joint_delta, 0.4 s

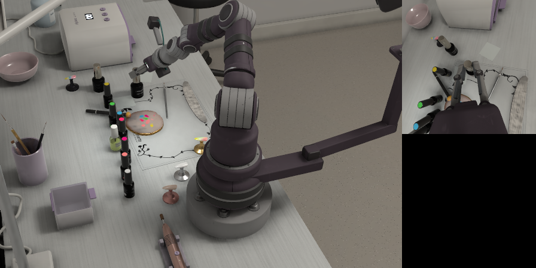R joints 25 62 41 93 6 -7 -42, 413 82 77, 65 34 -68, 44 -90 -2, 17. Camera -694 312 831, 72 -26 -65, -32 -95 3

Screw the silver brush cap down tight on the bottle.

R322517554480871364900483
